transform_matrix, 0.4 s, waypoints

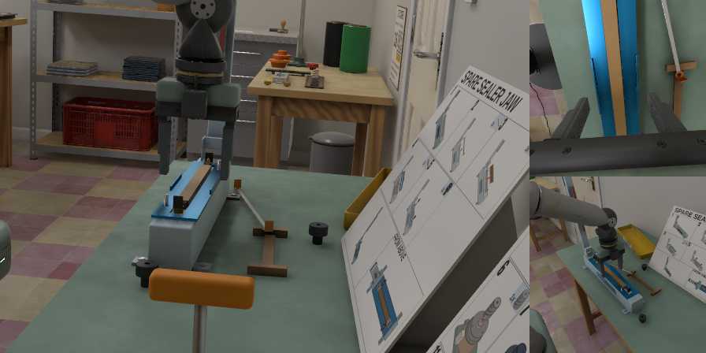R 457 24 95, -1 -1 -100, 100 0 -1, 74. Base. Camera 624 -1091 360, -6 97 -23, 99 8 7
matrix: 0.001 1.000 -0.006 0.457 1.000 -0.001 -0.009 0.024 -0.009 -0.006 -1.000 0.095; gripper: 0.074
base: 0.000 0.000 0.000

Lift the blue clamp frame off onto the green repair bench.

matrix: 0.001 1.000 -0.005 0.457 1.000 -0.001 -0.007 0.040 -0.007 -0.005 -1.000 0.074
